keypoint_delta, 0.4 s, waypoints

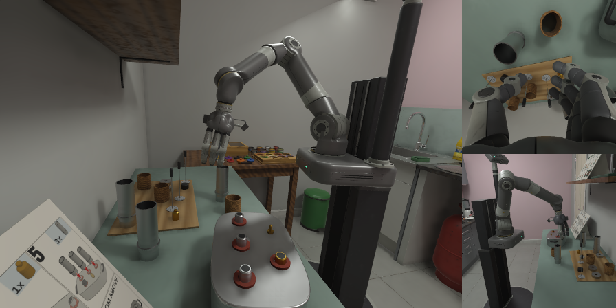R -57 210 785, -17 99 -1, -4 -2 -100, 48, tips 0 -37 176, 30 34 178, 0 34 178, -30 34 178. Base. Camera 419, 1 24 97, 100 -4 0

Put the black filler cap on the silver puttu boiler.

R455509568536501510494502509t500500500i500500500m500500500r500500500 B500500500
